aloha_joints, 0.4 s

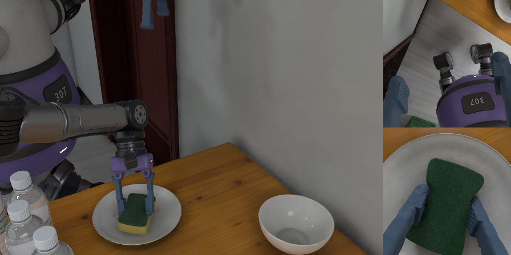R joints 91 33 -114 106 -116 92 -21, 482 -247 34, 22 -47 -86, -97 -19 -14, 44. L joints 132 15 -104 84 -49 93 -115, 442 45 380, 0 0 -100, 0 -100 0, 100. Torso joints 107. Camera 793 -878 654, -24 83 -51, 96 27 -1
[2.311, 0.262, -1.817, 1.459, -0.864, 1.632, -2.012, 1.00, 1.583, 0.583, -1.985, 1.850, -2.023, 1.603, -0.373, 0.44, 0.107]

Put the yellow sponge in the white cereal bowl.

[2.311, 0.260, -1.817, 1.457, -0.864, 1.633, -2.012, 1.00, 1.566, 0.505, -1.963, 1.800, -2.002, 1.623, -0.353, 0.42, 0.106]
